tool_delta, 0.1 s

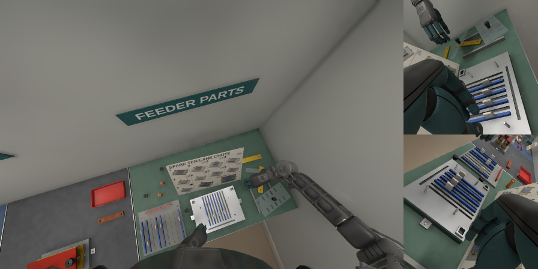R 297 850 35, 0 100 0, -93 0 -38, 42, tips 15 19 124, 21 75 125, 4 76 125, -12 76 122. L -12 819 -208, 2 100 3, -80 3 -60, 11, tips 15 -34 124, 21 -60 126, 4 -60 126, -13 -61 122. Base. Head 0 69. Camera 992, 0 93 36, 100 0 0

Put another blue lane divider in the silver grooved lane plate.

R500500500500500500500t501500499i500500499m500500500r500500500 L484553493497499497499t500499500i500501500m500500500r500500500 B500500500 E500499
